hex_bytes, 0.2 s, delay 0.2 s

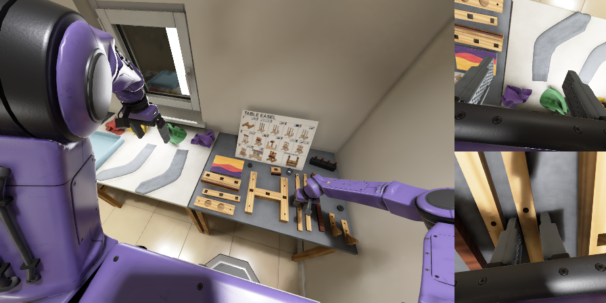R 369 773 292, 0 100 0, -97 0 24, 28. L -267 384 395, 0 100 0, -97 0 23, 94. Base. Camera 788, 0 77 64, 100 0 0

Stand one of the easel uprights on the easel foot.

80080180081B7FB7FFFFF800800800800800800000800800800
